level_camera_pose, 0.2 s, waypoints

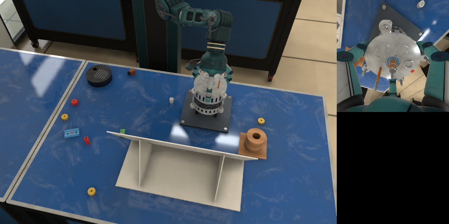R 146 832 794, 0 100 0, 21 0 98, 113, tips 0 -65 153, 57 33 153, -56 32 153. Base. Camera 981, -1 78 63, 100 1 0
R537708449500600500521500598113t500500500i500500500m500500500 B500500500

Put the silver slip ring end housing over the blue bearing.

R537708449500600500521500598098t500503501i497496500m503497500
